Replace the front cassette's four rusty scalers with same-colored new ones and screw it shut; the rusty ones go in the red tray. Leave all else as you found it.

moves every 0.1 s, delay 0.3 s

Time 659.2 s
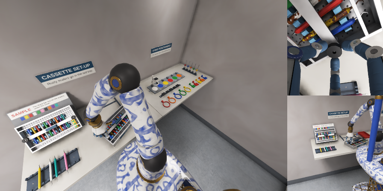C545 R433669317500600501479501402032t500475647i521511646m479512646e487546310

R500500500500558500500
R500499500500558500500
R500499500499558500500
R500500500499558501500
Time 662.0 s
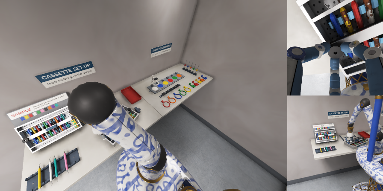C545 R433670317500600500600500509022t500482646i516510646m483509646e472544283

R500500500501441500500t500517491i480486488m521490488
R500499500500441500500
R500499500500442499500i481486488
R500500500500442499500
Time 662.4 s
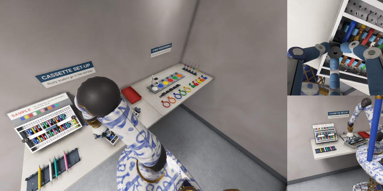C545 R433669317500600501560499580022t500482646i516510646m483509646e475544288

R500499500500442500500
R500499500500441500500
R500500500500442500500
R499500500500442500500
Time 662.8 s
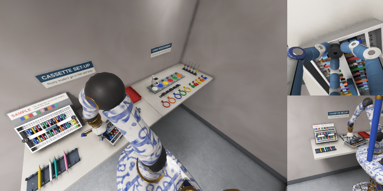C545 R433669317500600500479500598021t500483646i516510646m483509646e477543292

R499499500501442500500
R499499500501441500500
R499500500500441500500
R499500500500442499500
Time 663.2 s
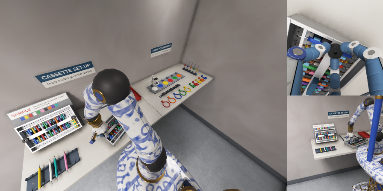C545 R433669317499600500413500550021t500482646i515510646m483509646e480544297

R499499499501442500500
R499500499501442500500
R499500499500442500500
R499499499500441500500
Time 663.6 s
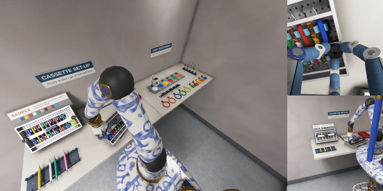C545 R433669317500600500405500468021t500482646i516509646m483509646e482544301

R499500499500441500500
R499500498500441500500
R500500498500442500500
R500500498500442500500
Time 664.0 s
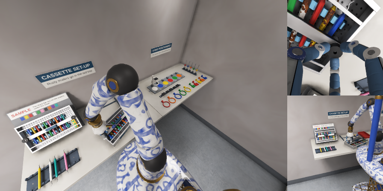C545 R433669318500600500462500408021t500482646i516509646m483509646e486545306

R500500498500446500500t500513494i485490492m516493492
R500500498500466500500t500505499i495496498m505498498
R500500498500492500500t500499500i500501500m499500500
R500500498500522500500t500499500i501501500m499500500
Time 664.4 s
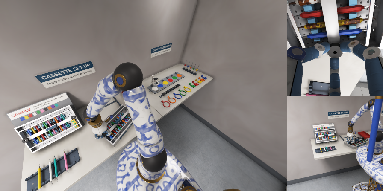C545 R433669318500600500543500410021t500481646i516509646m483509646e489547313

R500500499499545500500t500499499i501501499m498501500
R500500499499557500500t500498499i501501499
R500500500500559500500t500495499i504503499m495503500
R500500500500558500500t500495499i504504500
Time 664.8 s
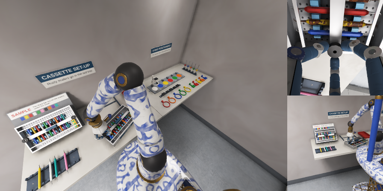C545 R433669317500600501541501409026t500479647i519509647m482509646e489548314

R500500500500558500500t500496500
R500500500500558500500m498502501
R500500500499558501500t500500501
R500500500499558501500
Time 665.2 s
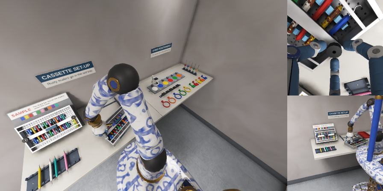C545 R433669317500600500459500409035t500474646i522512646m478512646e486546308

R500500501500558500500
R500500500500558500500
R500499500499558500500
R501499500499558500500
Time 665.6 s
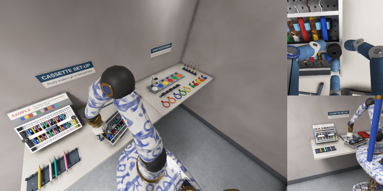C545 R433669317499600500405499470038t500473647i523514646m477513647e483544302

R500500500500558500500
R500500500500558500500
R500500500500558501500
R500500501500558501500
